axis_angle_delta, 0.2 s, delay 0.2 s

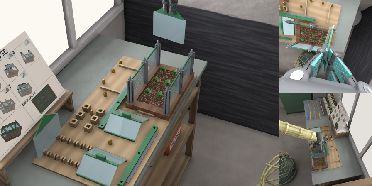R 538 -589 380, 1 0 -100, -55 -84 -1, 3. Camera 701 896 1188, -2 -76 -65, -100 3 -1

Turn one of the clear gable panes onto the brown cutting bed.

position: -3.5 -3.5 -4.6; rotation: -0.09 0.08 0.99 6.0; gripper: 0.0
